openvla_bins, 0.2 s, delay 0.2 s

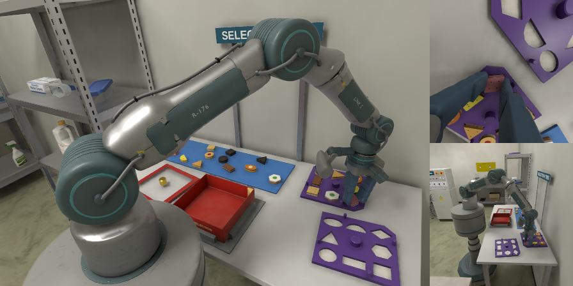R 415 174 817, 0 88 48, -100 4 -6, 28. Base. Camera 611, -11 -87 -48

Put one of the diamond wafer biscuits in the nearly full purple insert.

128 125 127 128 128 128 71 128 128 128
